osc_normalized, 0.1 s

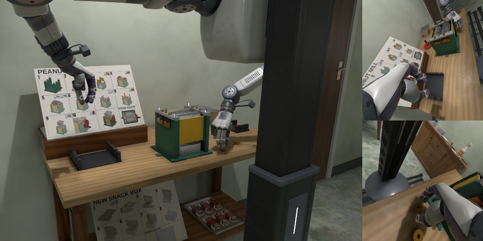R 319 -163 814, 0 0 -100, -49 87 0, 38, tips 15 20 125, 23 73 126, 6 73 126, -10 40 66, -21 39 60. L 407 389 1049, 0 0 -100, -57 82 0, 17, tips 15 -31 124, 24 -63 126, 7 -63 125, -10 -40 66, -21 -39 60. Base. Camera -586 644 1261, 81 -52 -28, -54 -84 1

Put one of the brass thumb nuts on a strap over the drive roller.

[-0.001, -0.003, -0.042, 0.000, 0.000, 0.000, 0.21, 0.000, 0.000, 0.000, 0.000, 0.000, 0.000, 0.000, 0.000, 0.000, 0.000, 0.000, 0.000, 0.000, 0.000, 0.000, 0.000, 0.000, 0.000, 0.000, 0.000, 0.000, 0.65, 0.000, 0.000, 0.000, 0.000, 0.000, 0.000, 0.000, 0.000, 0.000, 0.000, 0.000, 0.000, 0.000, 0.000, 0.000, 0.000, 0.000, 0.000]
